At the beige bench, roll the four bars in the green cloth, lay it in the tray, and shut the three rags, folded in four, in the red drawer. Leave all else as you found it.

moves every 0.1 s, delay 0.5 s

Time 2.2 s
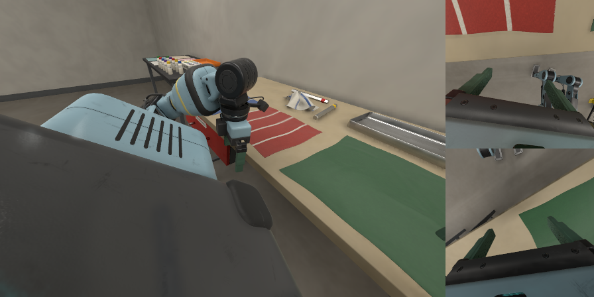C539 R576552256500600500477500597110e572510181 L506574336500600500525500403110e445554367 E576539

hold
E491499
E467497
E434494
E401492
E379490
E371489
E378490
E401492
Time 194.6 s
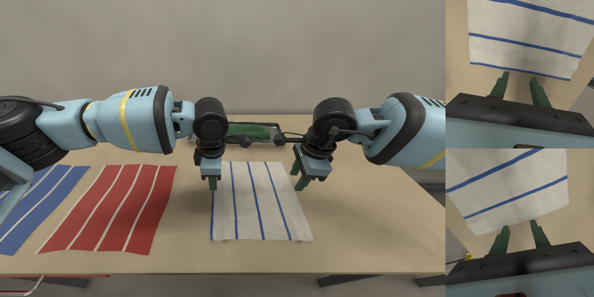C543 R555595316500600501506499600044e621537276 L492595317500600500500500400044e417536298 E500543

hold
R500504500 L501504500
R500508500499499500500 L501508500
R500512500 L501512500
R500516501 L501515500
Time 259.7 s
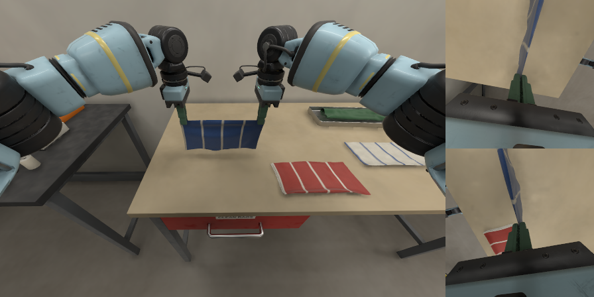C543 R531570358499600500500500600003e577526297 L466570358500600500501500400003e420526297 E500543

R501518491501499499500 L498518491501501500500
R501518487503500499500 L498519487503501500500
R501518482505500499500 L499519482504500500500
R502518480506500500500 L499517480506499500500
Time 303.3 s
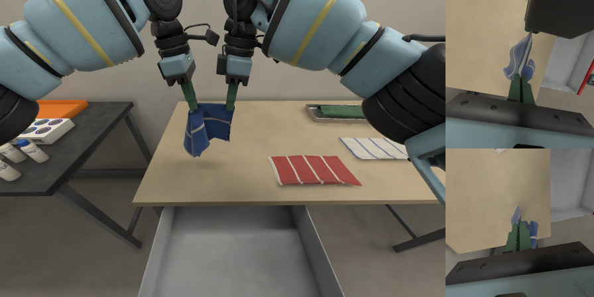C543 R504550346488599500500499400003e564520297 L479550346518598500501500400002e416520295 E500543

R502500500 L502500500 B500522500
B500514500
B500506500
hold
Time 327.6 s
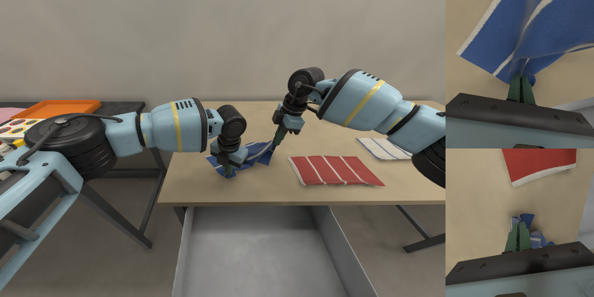C543 R549590355488599500500500400003e599542292 L503608335500600500585500447004e435544300 E500543

R498493501500500498500 L494480503500511500500
R498492501 L493480503500511500500
R498492501500500498500 L493482504500510500500
R498492501 L492484506500510501500
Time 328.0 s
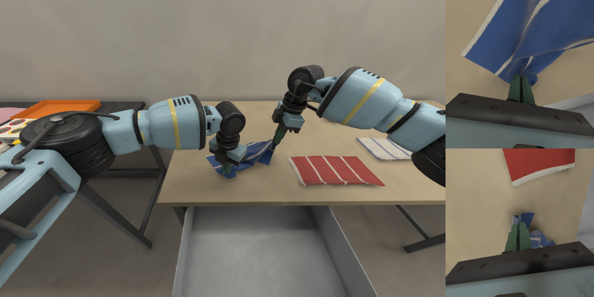C543 R548588355490599500500500400003e598541293 L502604336499600500580500440003e434542300 E500543

R497493501500500498500 L492486508500511501500
R498492501500500498500 L492487508500511500500e497490499
R499492502 L491487508500511500500
R499492502500500499500 L491487508500511500500
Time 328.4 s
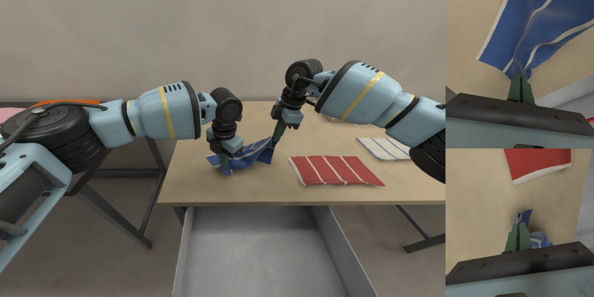C543 R548585356492600500500500400003e596539293 L499596337500600500569500428002e431538300 E500543

R499493502500500499500 L492487508500511500500
R499493502500500499500 L491487509500511500500
R499492502500500499500 L491487509500510500500
R499492503500500499500 L491487508500510500500
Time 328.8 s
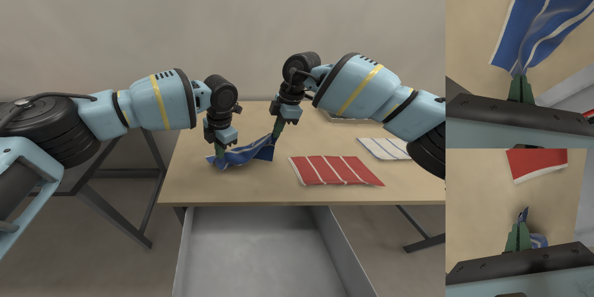C543 R547581356495600500500500400003e594537294 L495590341499600500556501417002e430535300 E500543

R500492503500500499500 L491487508500511500500
R500492503 L491487510500511500500
R499492503500500499500 L492487512500510501500
R500492503 L492486514500510501500
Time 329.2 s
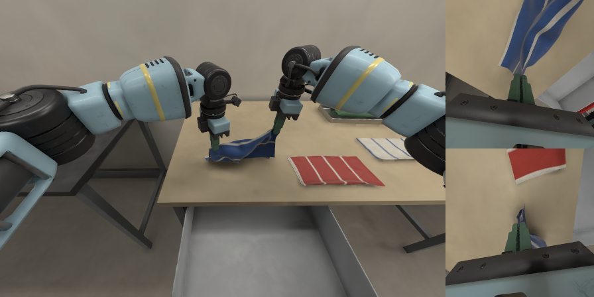C543 R546578357496600500500500400003e592535295 L491584345500600500541500409002e429533299 E500543

R500492503500500499500 L493486516500511500500
R500493502500500499500 L493487516500511500500
R499493502 L492487517501511500500
R500493502500500499500 L493487516501509500500
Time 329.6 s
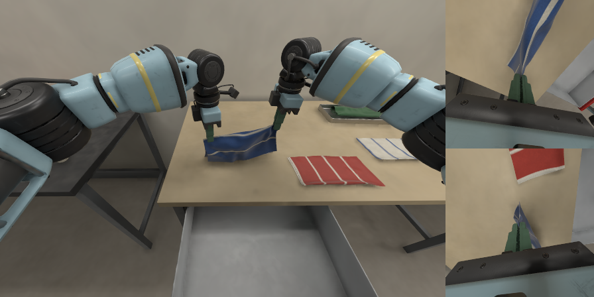C543 R546574359498600500500500400003e589533296 L487578349499600500526500403002e429531299 E500543

R500494502 L494490512500507501500
R501497502501500499500 L496493508500505501500
R501498501 L497496506501503500500
L498498503501502500500
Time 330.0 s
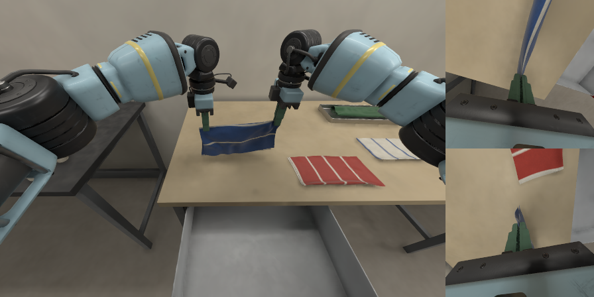C543 R546571360499600500500500400003e587531296 L484572356500600500509500400002e433528299 E500543

hold
hold
hold
hold
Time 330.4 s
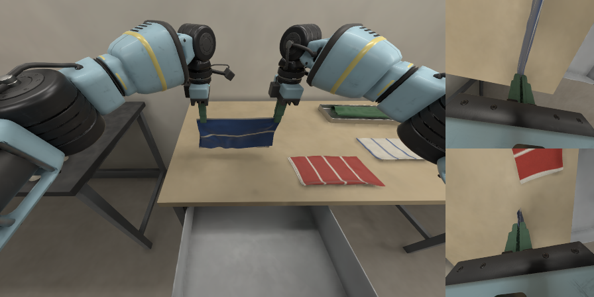C543 R546569360500600501500501400003e586530296 L482569360500600500501500400002e437527299 E500543

hold
hold
hold
hold
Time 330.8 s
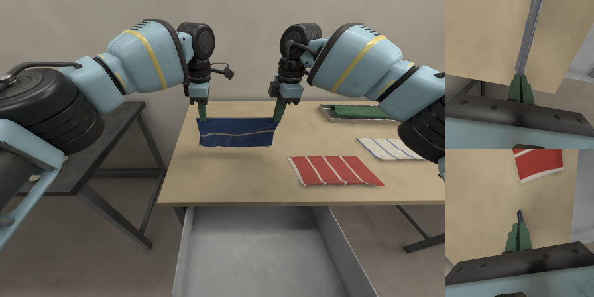C543 R546569360500600501500501400003e586530296 L482569360500600501500501400002e437527299 E500543

hold
hold
hold
hold
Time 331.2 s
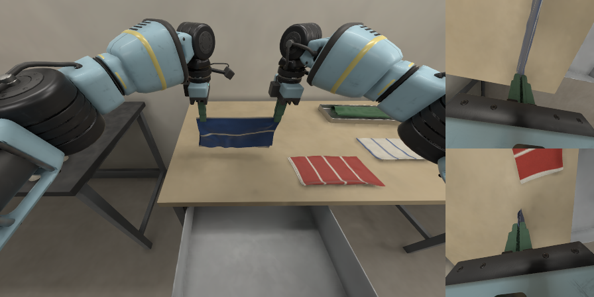C543 R546569360500600501500501400003e586530296 L482569360500600501500501400002e437527299 E500543

hold
hold
hold
hold
